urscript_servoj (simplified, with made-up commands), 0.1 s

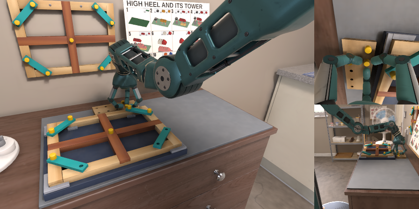R joints 15 40 58 -24 -66 -142, 622 -183 30, 0 0 -100, -65 76 0, 24, tips 0 -20 136, 17 10 136, -18 10 136. Torso joints 738. Base. Camera 102 296 386, 55 -71 -44, -78 -62 3
servoj([0.2540, 0.7066, 1.0139, -0.4166, -1.1512, -2.4727])
rq_move(214)
set_thumb([0.000, -0.020, 0.136])
set_index([0.017, 0.010, 0.136])
set_middle([-0.018, 0.010, 0.136])
set_torso([0.738])
set_base([0.000, 0.000, 0.0000])

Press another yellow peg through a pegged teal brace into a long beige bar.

servoj([0.2537, 0.7055, 1.0120, -0.4179, -1.1470, -2.4706])
set_middle([-0.017, 0.010, 0.136])
set_base([0.000, 0.000, -0.0005])
